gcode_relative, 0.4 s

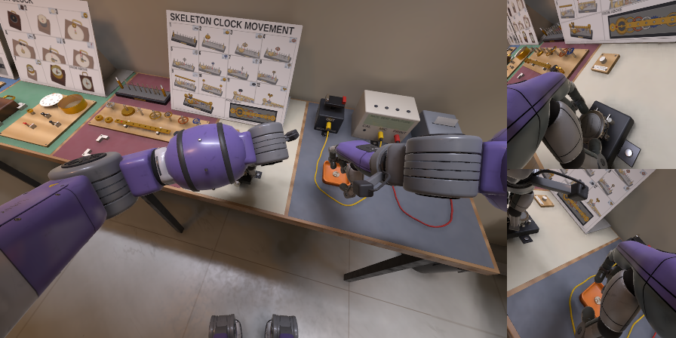R 395 -190 911, 0 0 -100, 98 18 0, 25, tips 17 20 107, 16 75 108, 7 44 74, -10 40 66. L 486 36 828, 0 0 -100, -72 -69 0, 25, tips 16 -19 107, 17 -74 107, 6 -44 71, -10 -40 63. Base. Camera 155 0 1307, 56 0 -83, 0 -100 0

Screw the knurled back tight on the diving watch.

T2 G91 G1 X1.7 Y-0.5 Z-0.6 A0.2 B-0.1 C-39.4 S9.8
T2 M100 (thumb) 0.3 -1.0 -0.7
T2 M100 (middle) 0.0 -0.1 -2.9
T2 M100 (ring) 0.0 -1.1 -3.6
